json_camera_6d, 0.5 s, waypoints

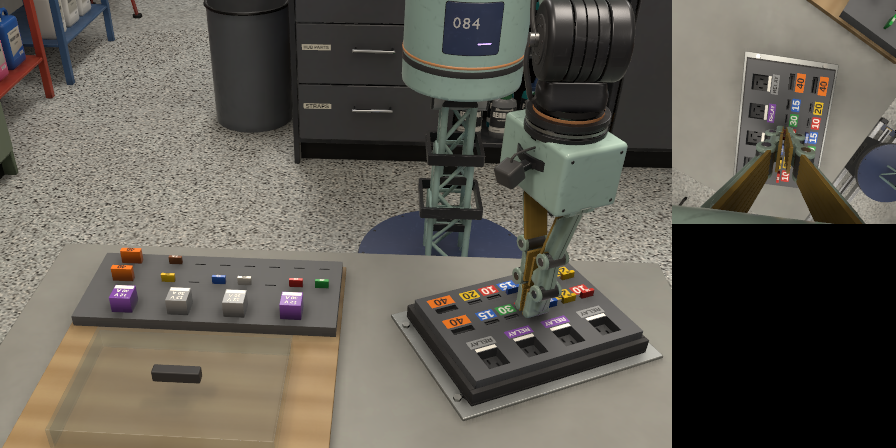R 254 93 946, 0 84 55, -36 -51 78, 4. Base. Camera 659, 0 -84 -55
{"arm": {"position": [0.254, 0.093, 0.946], "rotation": [-0.933, 0.199, -0.299, -0.359, -0.510, 0.782], "gripper": 0.004}, "base": [0.000, 0.000, 0.000]}

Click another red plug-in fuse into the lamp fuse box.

{"arm": {"position": [0.255, 0.093, 0.946], "rotation": [-0.937, 0.191, -0.292, -0.349, -0.514, 0.783], "gripper": 0.014}, "base": [0.000, 0.000, 0.000]}
